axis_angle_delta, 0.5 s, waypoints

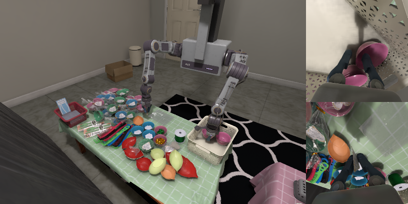R 408 -229 96, 0 0 -100, -78 62 0, 1. L 354 217 42, -25 -7 -97, -93 -27 26, 24. Base. Camera 1141 328 770, -69 -47 -55, -56 83 -1

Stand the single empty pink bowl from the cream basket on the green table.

right position: 0.0 0.0 0.0; gripper: 0.0
left position: 0.0 0.0 0.0; rotation: 0.20 -0.98 0.00 0.1; gripper: 0.1
base: 0.0 0.0 0.0
